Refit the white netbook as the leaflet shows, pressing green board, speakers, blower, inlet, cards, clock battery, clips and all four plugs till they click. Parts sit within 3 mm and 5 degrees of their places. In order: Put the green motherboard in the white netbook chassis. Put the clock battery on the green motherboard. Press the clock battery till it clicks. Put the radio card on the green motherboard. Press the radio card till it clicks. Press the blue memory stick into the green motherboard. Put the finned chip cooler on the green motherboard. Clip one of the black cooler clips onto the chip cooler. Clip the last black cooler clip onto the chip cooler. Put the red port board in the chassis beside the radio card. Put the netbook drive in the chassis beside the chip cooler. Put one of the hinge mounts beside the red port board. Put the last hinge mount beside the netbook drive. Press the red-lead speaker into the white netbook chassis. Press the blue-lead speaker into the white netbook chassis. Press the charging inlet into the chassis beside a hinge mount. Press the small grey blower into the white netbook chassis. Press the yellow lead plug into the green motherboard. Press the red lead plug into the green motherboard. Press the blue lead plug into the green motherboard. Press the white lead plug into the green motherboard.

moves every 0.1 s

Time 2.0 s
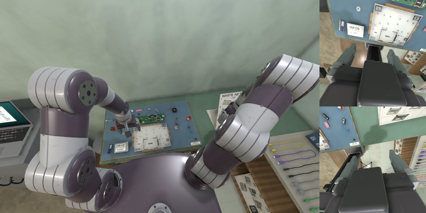C554 R598655339500600499599500517094e569545304 L456662323500600499599501517094e452543292

hold
R499502498 L499502499
R499509500e501510501 L499510500e500510501
R499517500e500518500 L499518500e500518500
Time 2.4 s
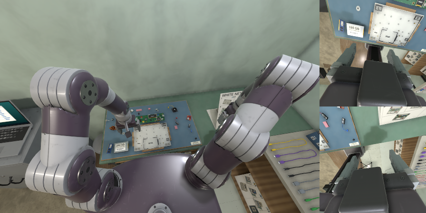C554 R598656339500600500599500517094e569544305 L456663324500600499599501517094e452543293

R499521499e500522500 L499521499e500521500
R499520499e500521500 L499520498e500521500
R499516499e499519499 L499516498e500519497
R499508498e499511498 L499509499e500511497
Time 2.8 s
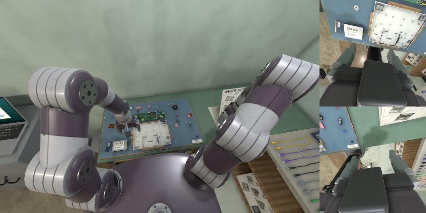C554 R598655339500600500599500517094e569545304 L456662324500600499599501517094e452543292

R499501498
hold
hold
hold
